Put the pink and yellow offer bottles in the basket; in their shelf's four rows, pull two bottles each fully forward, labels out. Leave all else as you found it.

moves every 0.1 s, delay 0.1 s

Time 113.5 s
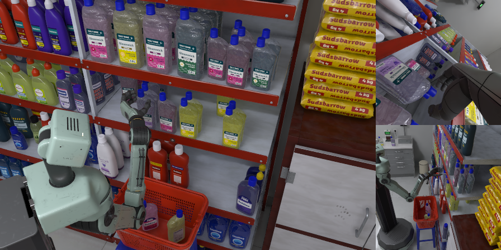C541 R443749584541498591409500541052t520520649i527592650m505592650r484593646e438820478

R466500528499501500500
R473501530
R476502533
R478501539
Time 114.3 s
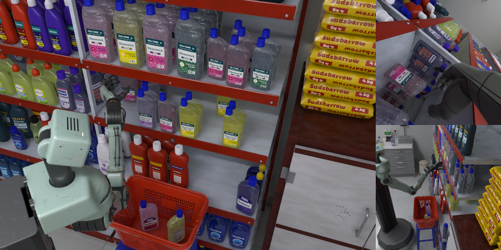C541 R418750615544500590410500544052t520520649i527592650m505592650r484593646e422808493

R491501546499499500500
R495500536
R498500525
R501500513
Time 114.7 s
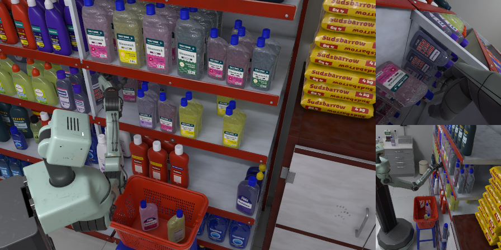C541 R413750635544501590410501544052t520520649i527592650m505592650r484593646e420797502

hold
hold
hold
R501501500
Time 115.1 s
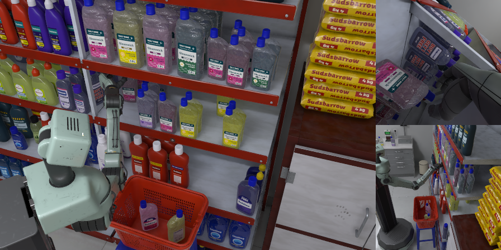C541 R413750638543501590410500543052t520520649i527592650m505592650r484593646e420794504

hold
hold
R501501500
hold
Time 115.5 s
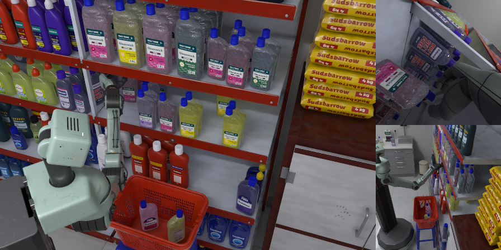C541 R414750638543501590410500543052t520520649i527592650m505592650r484593646e420794504

hold
hold
R500501508
R501503516499499501500
R502503523
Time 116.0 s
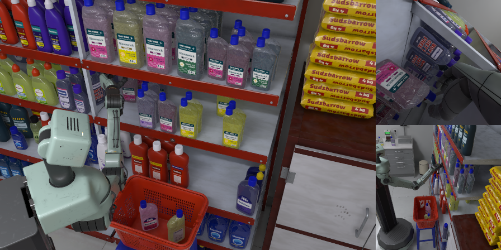C541 R414751640543501590410500543052t520520649i527592650m505592650r484593646e420794504

R503501527499499501500t500502500i500498500m500498500r500498500
R504499524t500505500i500495500m500495500r500495500
R505499518499499500500m500495500r500495500
R504500509t500504500i500496500m500496500r500496500
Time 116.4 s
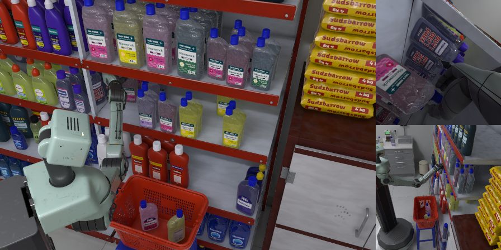C541 R415752651542503591409500542049t520522649i527590650m505590650r484591646e421784510

Rt500507499i500496499m500498499
Rt499500500i500499500m500499500
Rt500502500i500498500m500498500r500497500
R500499500t500503501i500496501m500495501r500494500
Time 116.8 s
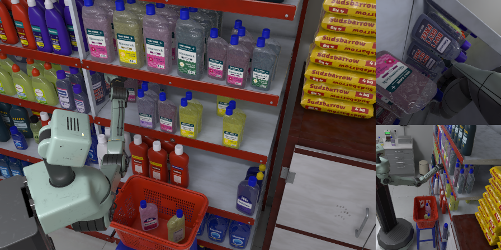C541 R416752653542503591409500542038t520528648i527585649m505586649r484587646e422782511

Rt500508500i500492500m500491500r500491500
Ri500493500m500493500r500494500
Rt500508498i500495499m500499499
Rt502520494i500490497m500497498
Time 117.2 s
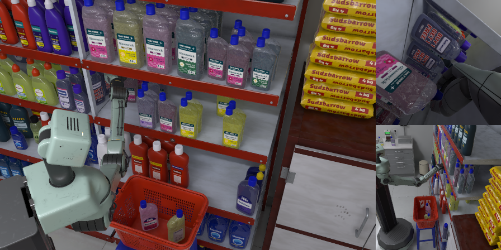C541 R416752653541503591409500542028t520532649i527580650m505579650r484579646e422782511

Rt503532488i499483494m500493496
Rt503531488i499481493m500491496
Rt503533488i499477493m500488496r499498500
R499495499t504532488r499496500
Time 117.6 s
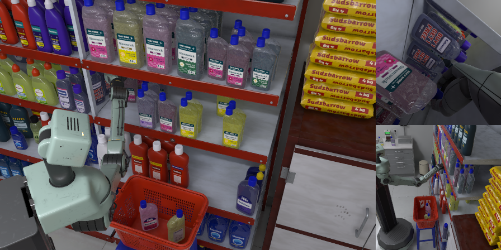C541 R416752653542503591409500542025t520536647i527581650m505580649r484578646e422782511

R499491499i500477493
R500487500m501488496
R500487499
R501491498
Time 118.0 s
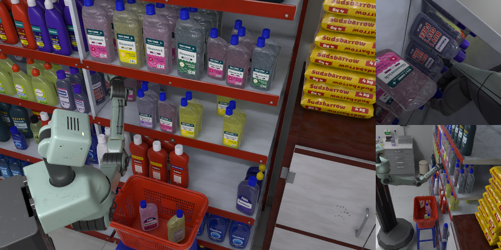C541 R416750653541504591409500541024t523536648i528580650m505578649r483575646e422780512

Rt499533487i499477492m500491496
R500497499
hold
hold
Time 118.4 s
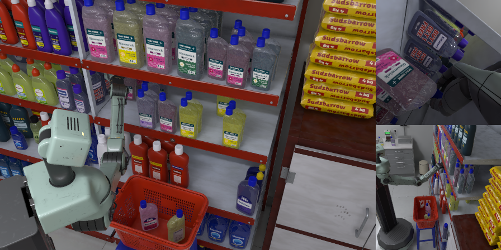C541 R416748653542504591409500542024t523536648i528580650m505578649r483574646e422780512

hold
R500497498
R500496497t499532487m501490496
R500496498
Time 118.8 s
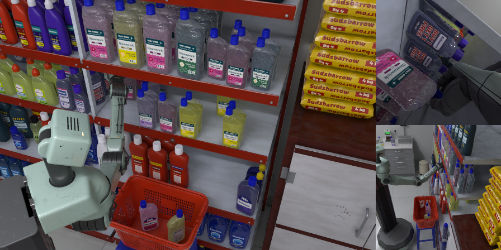C541 R416748653542504591409500542024t522536648i528580650m505579649r483574646e422779512

hold
hold
hold
R498498487500502500500
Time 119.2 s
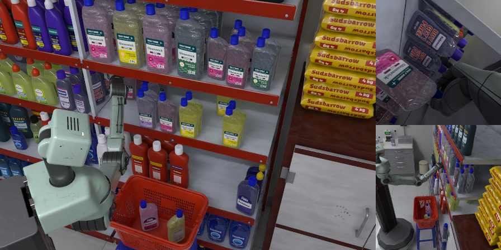C541 R416747653542504591409500542024t522536648i528580650m506579649r483574646e422779512

R495498473500505500500t498532487
R492498463500506499500
R491497456501507499500
R495498454501508500500
